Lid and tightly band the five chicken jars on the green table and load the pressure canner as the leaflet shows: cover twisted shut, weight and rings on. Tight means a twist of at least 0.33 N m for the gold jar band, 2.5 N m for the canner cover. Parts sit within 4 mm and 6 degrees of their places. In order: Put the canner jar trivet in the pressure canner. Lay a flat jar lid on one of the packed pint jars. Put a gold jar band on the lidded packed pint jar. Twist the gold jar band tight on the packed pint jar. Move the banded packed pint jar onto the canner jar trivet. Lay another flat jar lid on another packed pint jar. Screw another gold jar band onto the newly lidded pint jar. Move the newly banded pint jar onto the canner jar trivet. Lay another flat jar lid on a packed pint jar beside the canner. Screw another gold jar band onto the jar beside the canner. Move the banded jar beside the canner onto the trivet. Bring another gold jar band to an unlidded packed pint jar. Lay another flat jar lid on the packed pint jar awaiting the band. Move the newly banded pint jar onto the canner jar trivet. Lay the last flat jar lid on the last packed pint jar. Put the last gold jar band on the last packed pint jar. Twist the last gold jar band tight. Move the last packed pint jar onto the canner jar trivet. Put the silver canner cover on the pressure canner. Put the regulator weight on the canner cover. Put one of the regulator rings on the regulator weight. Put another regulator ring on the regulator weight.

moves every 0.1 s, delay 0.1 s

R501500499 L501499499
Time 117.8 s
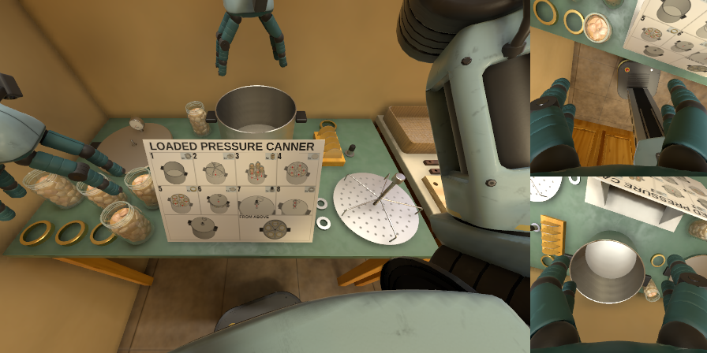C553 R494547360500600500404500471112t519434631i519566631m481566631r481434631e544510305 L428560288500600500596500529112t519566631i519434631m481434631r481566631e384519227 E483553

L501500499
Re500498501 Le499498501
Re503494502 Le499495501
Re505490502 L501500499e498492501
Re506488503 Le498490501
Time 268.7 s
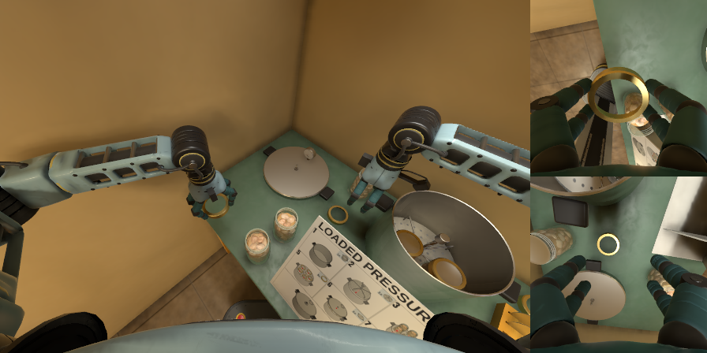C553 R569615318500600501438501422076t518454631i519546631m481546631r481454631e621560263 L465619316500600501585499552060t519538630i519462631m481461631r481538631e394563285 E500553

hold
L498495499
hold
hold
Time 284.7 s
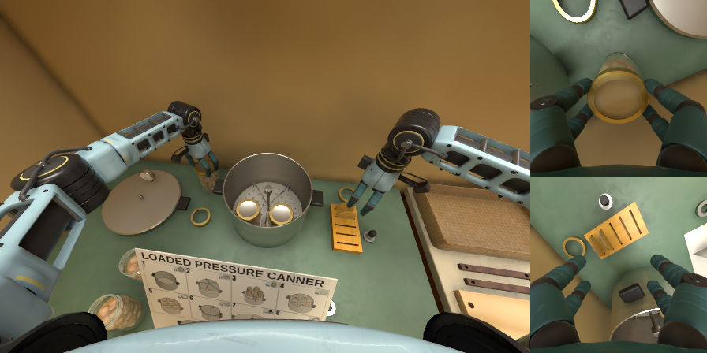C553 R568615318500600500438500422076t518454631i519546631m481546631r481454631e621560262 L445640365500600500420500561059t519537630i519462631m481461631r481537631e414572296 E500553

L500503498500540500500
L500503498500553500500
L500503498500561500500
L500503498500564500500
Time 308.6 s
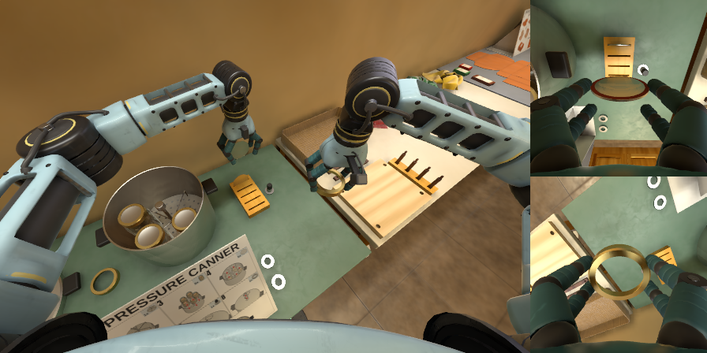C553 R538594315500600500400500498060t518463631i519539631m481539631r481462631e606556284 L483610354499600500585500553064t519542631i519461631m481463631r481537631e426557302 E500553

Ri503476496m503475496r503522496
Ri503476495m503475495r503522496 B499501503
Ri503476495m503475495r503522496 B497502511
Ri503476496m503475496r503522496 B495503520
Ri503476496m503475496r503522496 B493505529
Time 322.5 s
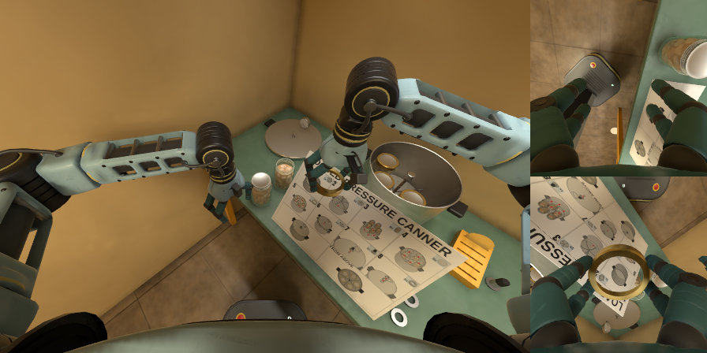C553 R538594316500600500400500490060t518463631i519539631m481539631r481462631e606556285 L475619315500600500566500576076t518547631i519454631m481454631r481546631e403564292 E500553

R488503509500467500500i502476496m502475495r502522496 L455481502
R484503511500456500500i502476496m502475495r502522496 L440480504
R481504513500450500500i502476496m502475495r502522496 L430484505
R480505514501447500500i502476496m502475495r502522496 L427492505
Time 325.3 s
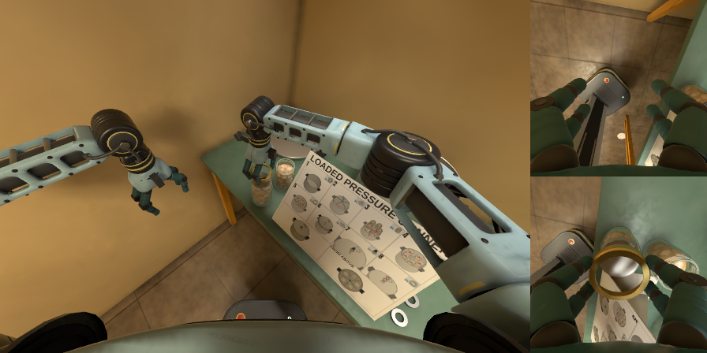C553 R497628350500600500555500584060t518463631i519539631m481539631r481462631e557565302 L434616319500600500566500576076t518547631i519454631m481454631r481546631e380558265 E500553

R501500499i501476496m501475495r501522496
Ri501476496m501475496r501522496
Ri501476496m501475496r501522496
Ri501476496m501475495r501522496
Ri501476496m501475495r501522496
R502499499i501476496m501475495r501522496 L502499499
R503500499i501476496m501475495r501522496 L503499499
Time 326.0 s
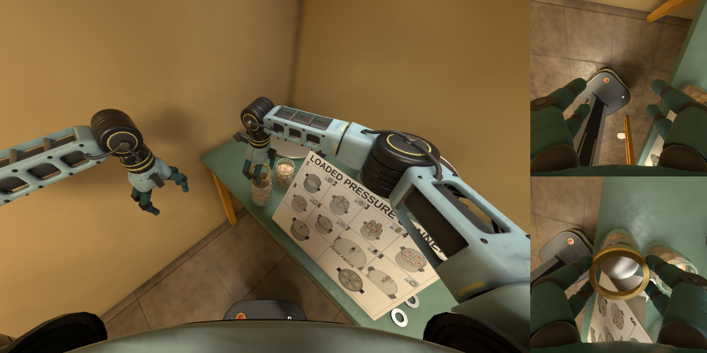C553 R497628350500600500555500584060t518463631i519539631m481539631r481462631e557565302 L434616319500600500566500576076t518547631i519454631m481454631r481546631e380558265 E500553

Ri501476496m501475495r501522496
Ri501476496m501475495r501522496
Ri501476496m501475495r501522496
Ri501476496m501475495r501522496
Rt500516498i501476496m501475495r501522496
R501500499i501476496m501475495r501522496
R501504499i501476496m501475496r501522496
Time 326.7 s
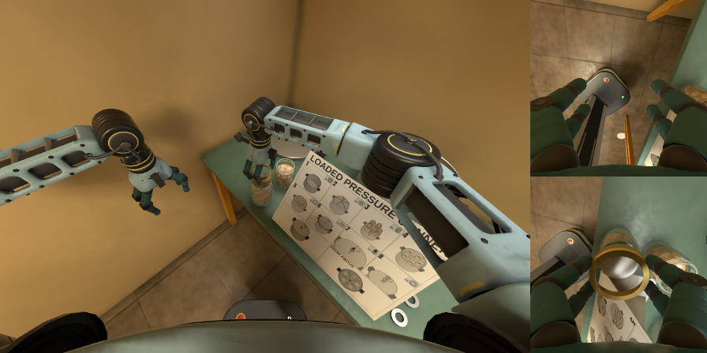C553 R498629350500600500555500584060t519463631i519539631m481539631r481462631e558565302 L434616319500600500566500576076t518547631i519454631m481454631r481546631e380559265 E500553

R501510498i501476496m501476496r501522496
R501517498i501476496m501476496r501522496
R501521498i501476496m501476496r501522496
R501521498i501476496m501476496r501522496
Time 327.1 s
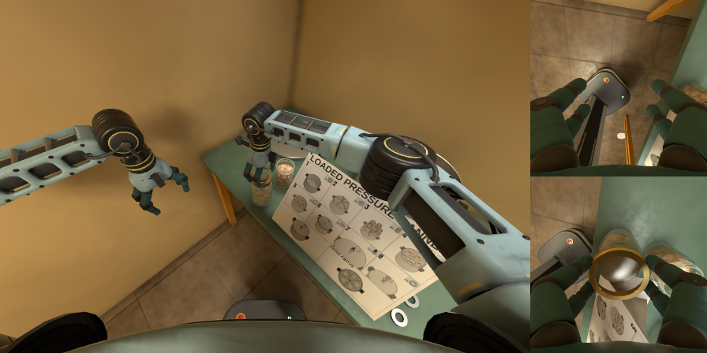C553 R497635350500600500555500584060t519463631i519539631m481539631r481462631e557568301 L434616319500600500566500576076t518547631i519454631m481454631r481546631e380559265 E500553

R502518498i501476496m501476496r501522496
R502512499i501476496m501476496r501522496
R501507499i501476496m501476496r501522496
Ri501476496m501476496r501522496
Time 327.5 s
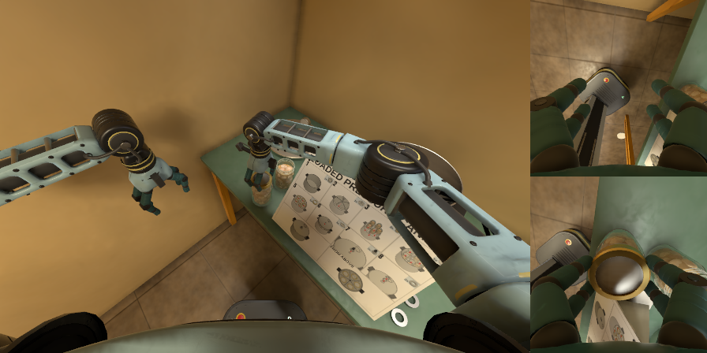C553 R498639350500600500555500584060t519463631i519539631m481539631r481462631e556570301 L434616319500600500566500576076t518547631i519454631m481454631r481546631e380559265 E500553

Ri501476496m501476496r501522496
Ri501476496m501476496r501522496
Ri501476496m501476496r501522496
Ri501476496m501476496r501522496
Ri501476496m501476496r501522496
R501502499500507500500i502477496m501476496r502522496
R501502499500518500500i502477496m502476496r502522496
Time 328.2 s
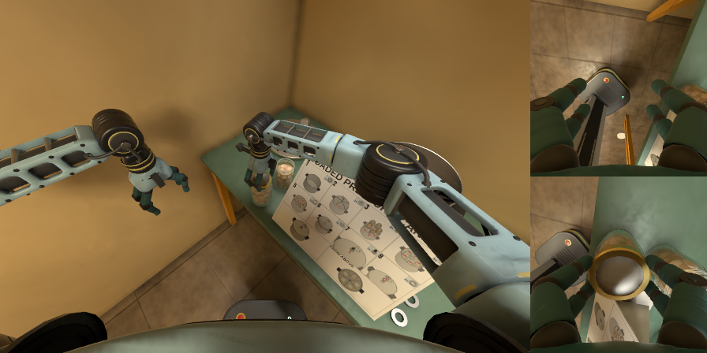C553 R498639350500600500558500581060t519463631i519539631m481539631r481462631e556570301 L434616319500600500566500576076t518547631i519454631m481454631r481546631e380559265 E500553

R501503499500534500500i502477496m502476496r502522496
R501503499500550500500i502477496m502476496r502522496
R502503499500561500500i502477496m502476496r502522496
R502503498500566500500i502477496m502476496r502522496
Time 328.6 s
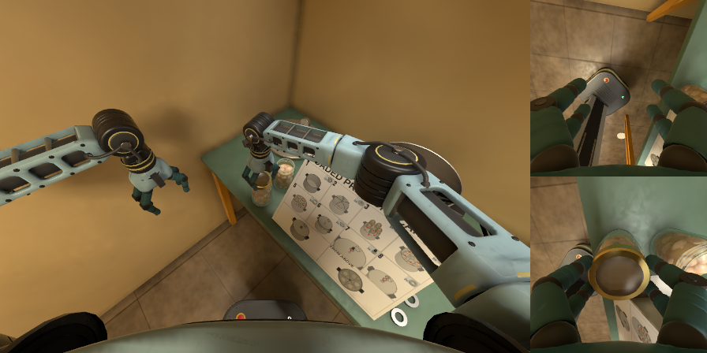C553 R498639350500600500593500536060t519463631i519539631m481539631r481462631e555571301 L434616319500600500566500576076t518547631i519454631m481454631r481546631e380559265 E500553

R502503498500568500500i502477496m502476496r502522496
R502503498500568500500i502477496m502476496r502522496
R502503498500568500500i502476496m502476496r502522496
R502503498500568500500i502476496m502476496r502522496
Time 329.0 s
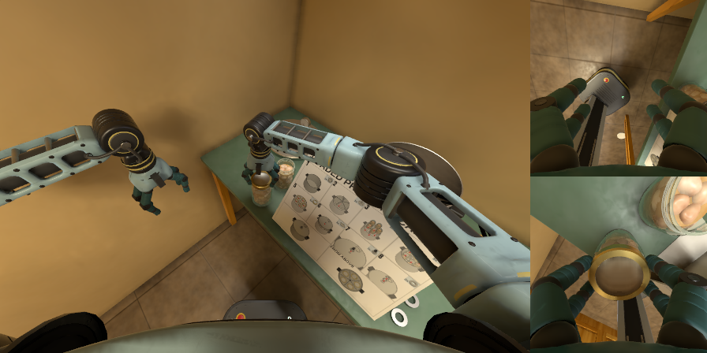C553 R498639350500600500594500467060t519463631i519539631m481539631r481462631e556572300 L434616319500600500566500576076t518547631i519454631m481454631r481546631e380559265 E500553

R502503497500569500500i502477496m502476496r502522496
R501503497500569500500i502476496m502476496r502522496
R501503497500568500500i502476496m502476496r502522496
R501503497500568500500i502476496m502476496r502522496
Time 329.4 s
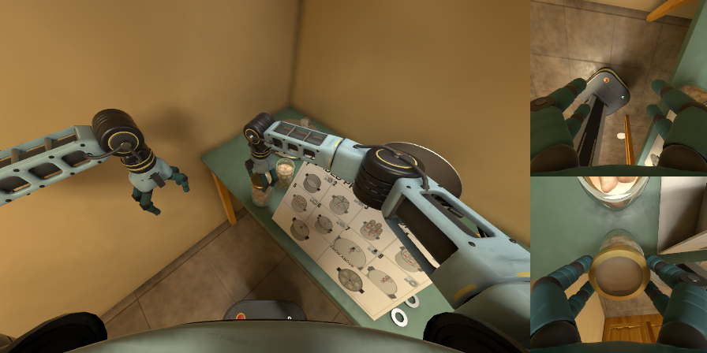C553 R498639350500600500540500409060t519463631i519539631m481539631r481462631e555573300 L434616319500600500566500576076t518547631i519454631m481454631r481546631e380559265 E500553

R501503497500568500500i502476496m502476496r502522496
R501503497500568500500i502476496m502476496r502522496
R500503498500568500500i502476496m502476496r502523496
R500503498500569501500i502476496m502476496r502523496
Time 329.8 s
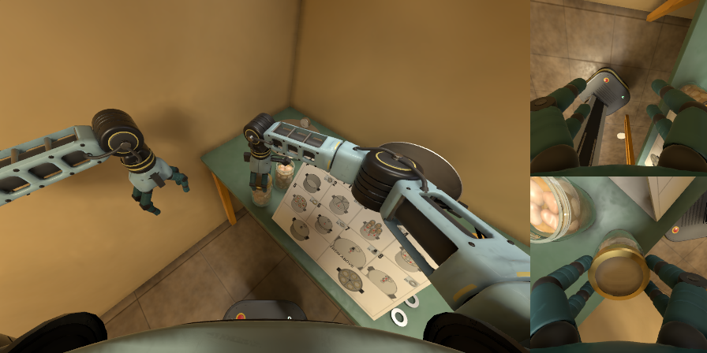C553 R498640350500600500453500412060t519463631i519539631m481539631r481462631e555574300 L434616319500600500566500576076t518547631i519454631m481454631r481546631e380559265 E500553

R500503498500569500500i502476496m502476496r502523496
R500503498500568500500i502476496m502476496r502523496e497510496
R500503498500568500500i502476496m502476496r502523496
R500503499500568500500i502476496m502476496r502523496
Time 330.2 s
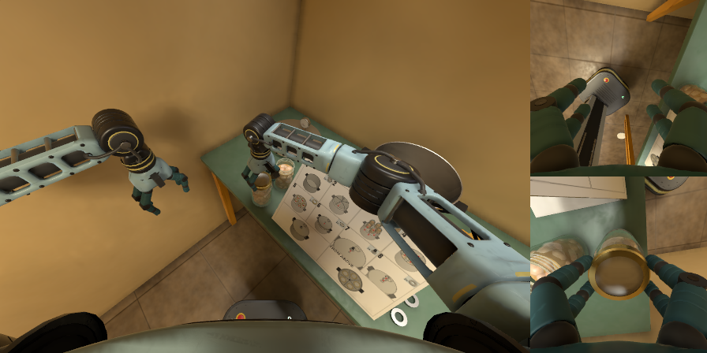C553 R498639350500600500403500474060t519463631i519539631m481539631r481462631e555576299 L434616319500600500566500576076t518547631i519454631m481454631r481546631e380559265 E500553

R500503499500561500500i502476496m502476496r502523496
R500502499500550500500i502477496m502477496r502521496
R500502499501534500500t500508499i501489499m501489499r501510499
Rt500499500i500501500m500501500r500499500
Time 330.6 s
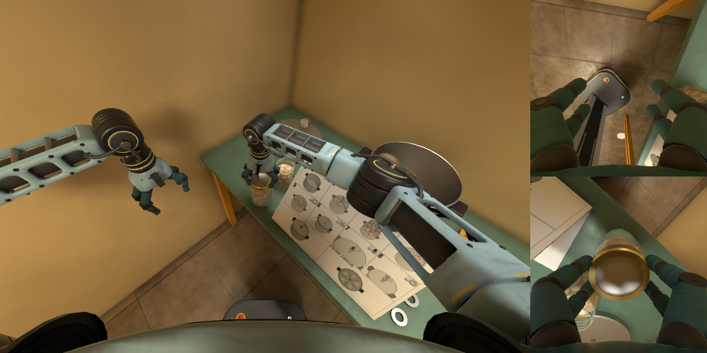C553 R498640350500600500404500528061t519462631i519539631m481539631r481461631e554578298 L434616319500600500566500576076t518547631i519454631m481454631r481546631e380559265 E500553

R501501500500507500500t500498500i500503500m500502500r500498500
Rt500496500i500504500m500504500r500496500
R501501499t500493500i500507500m500507500r500494500
Rt500493500m500506500r500494500
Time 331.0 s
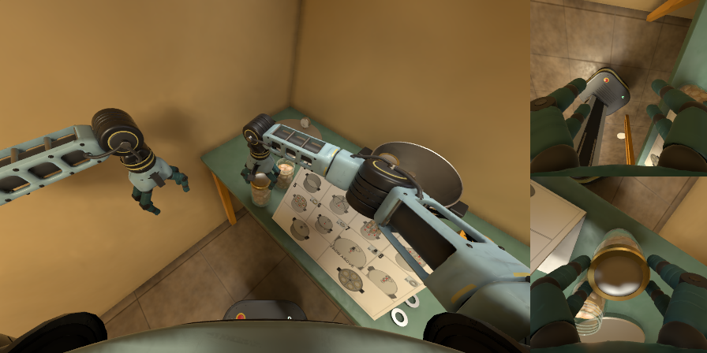C553 R498640349500600500405500531069t519458631i519543631m481543631r481458631e554578298 L434616319500600500566500576076t518547631i519454631m481454631r481546631e380559265 E500553

Rt500496500i500503500m500503500r500496500
Rr500499500
Rt500501500m500499500
hold
hold
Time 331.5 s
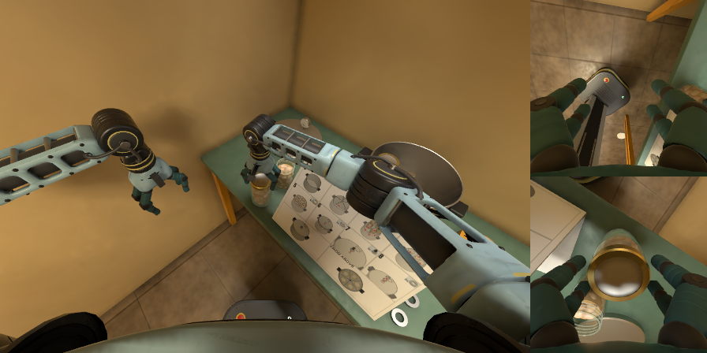C553 R498640349500600500405500531076t519454631i519546631m481546631r481454631e555578298 L434616319500600500566500576076t518547631i519454631m481454631r481546631e380558265 E500553

R501499499500499500500
R501498498500489500500
R501497498500477500500
R501497498500459500500
R501498499500445500500
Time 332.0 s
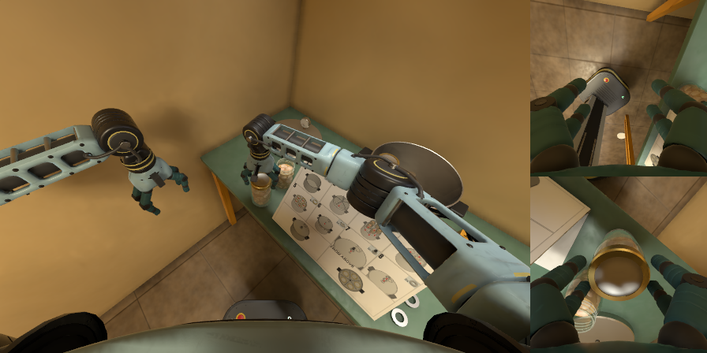C553 R498640349500600500400500508076t519454631i519546631m481546631r481454631e555578298 L434616319500600500566500576076t518547631i519454631m481454631r481546631e380558265 E500553

R500499499500437500500
R500499499500434500500
R501499498500433500500
R501499499500432500500
